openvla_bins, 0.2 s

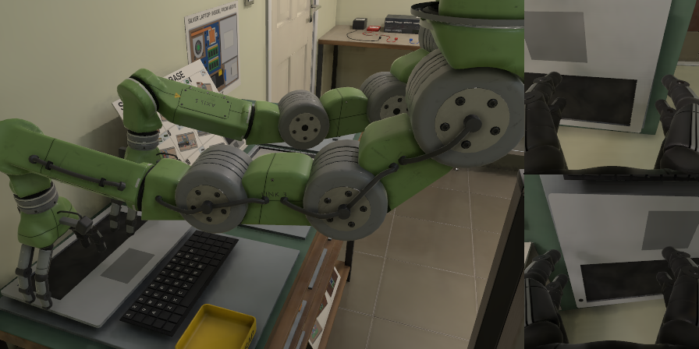R -249 80 933, -10 92 38, -33 33 -89, 125, tips 18 -70 146, 18 70 147, -18 70 147, -18 -70 147. L -346 169 792, 5 83 56, -37 54 -76, 124, tips 19 70 147, 18 -70 147, -18 -70 147, -18 70 147. Base. Camera 1392, -1 -88 -47

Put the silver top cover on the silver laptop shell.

124 132 133 128 137 120 251 128 128 128 128 128 128 128 128 128 128 128 128 128 128 128 128 128 128 251 128 128 128 128 128 128 128 128 128 128 128 128 128 128 128
